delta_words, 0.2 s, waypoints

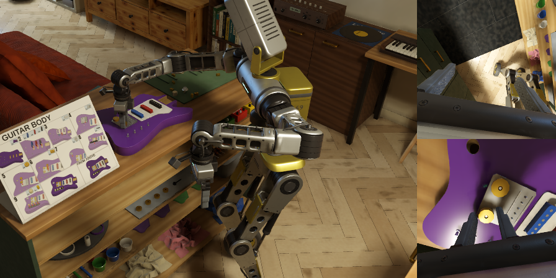R -307 1125 1641, 0 100 0, 8 0 100, 35. L 16 954 1046, 0 100 0, -23 0 97, 110. Base. Camera 1189, 3 59 81, 100 -4 0

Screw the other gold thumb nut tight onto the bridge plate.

R up 1 ccw 50 L right 1 B500500500
